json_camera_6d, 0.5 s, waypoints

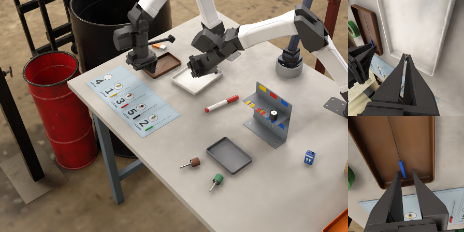R -87 -182 1821, 1 73 68, 62 53 -58, 22. L 99 -164 1725, -49 32 81, 40 91 -12, 6. Camera 1175, -5 -70 -71
{"right": {"position": [-0.087, -0.182, 1.821], "rotation": [0.783, -0.427, 0.452, 0.622, 0.528, -0.578], "gripper": 0.022}, "left": {"position": [0.099, -0.164, 1.725], "rotation": [0.775, -0.270, 0.572, 0.405, 0.906, -0.121], "gripper": 0.006}}

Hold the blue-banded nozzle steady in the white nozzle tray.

{"right": {"position": [-0.085, -0.194, 1.807], "rotation": [0.784, -0.428, 0.449, 0.621, 0.528, -0.579], "gripper": 0.022}, "left": {"position": [0.099, -0.157, 1.732], "rotation": [0.819, -0.098, 0.565, 0.358, 0.858, -0.370], "gripper": 0.003}}
